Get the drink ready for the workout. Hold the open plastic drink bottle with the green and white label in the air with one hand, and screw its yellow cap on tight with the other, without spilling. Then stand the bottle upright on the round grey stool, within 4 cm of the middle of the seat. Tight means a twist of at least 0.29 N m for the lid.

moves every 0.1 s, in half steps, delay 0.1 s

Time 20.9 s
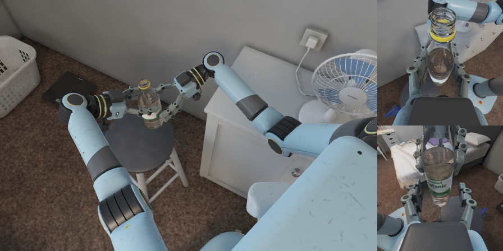C559 R480692390420532450447500585079e576682356 L474685384580542543547500412054e470655293

R536484521
R525490514
R515494507
R508496503
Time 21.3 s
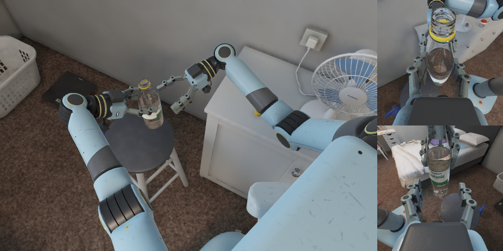C559 R486689394420532450447500585079e580681359 L474685384580542543547500412054e470655293

hold
hold
hold
hold
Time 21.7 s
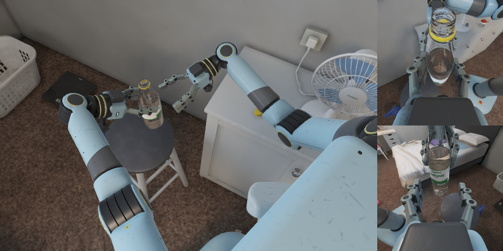C559 R487689394420532449447500585079e581681359 L474685384580542543547500412054e470655293

hold
hold
hold
R500494498 L500490498
R500482498e500484500 L500478498e500482500
